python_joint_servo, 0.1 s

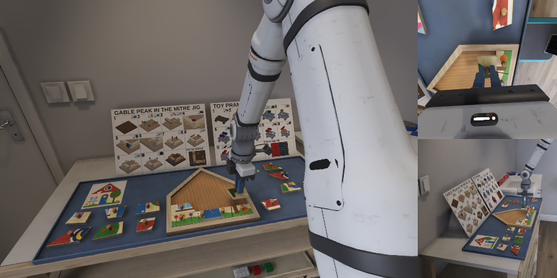R joints 3 33 119 0 28 82, 516 -26 82, 0 0 -100, -100 -9 0, 12. Torso joints 530. Camera 22 165 548, 87 -15 -47, -17 -98 -1
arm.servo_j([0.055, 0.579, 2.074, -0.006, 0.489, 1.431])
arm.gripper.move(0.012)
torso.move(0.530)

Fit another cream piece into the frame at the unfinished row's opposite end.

arm.servo_j([0.055, 0.592, 2.075, -0.003, 0.475, 1.433])
arm.gripper.move(0.000)
